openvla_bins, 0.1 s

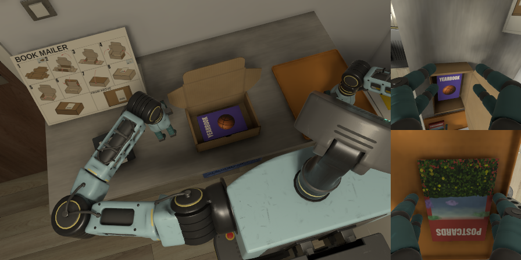R 524 -79 1183, 9 44 90, 25 86 -44, 112, tips 19 -64 131, 19 64 132, -19 65 131, -19 -65 131. L -99 -23 1023, 15 16 98, -34 -92 20, 58, tips 19 37 131, 19 -37 131, -19 -36 131, -19 37 131. Base. Camera 1977, -9 -43 -90

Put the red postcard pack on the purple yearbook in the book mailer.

128 129 128 128 128 128 198 128 128 128 128 128 128 128 128 128 128 128 128 128 128 128 128 128 128 133 128 128 128 128 128 128 128 128 128 128 128 128 128 128 128
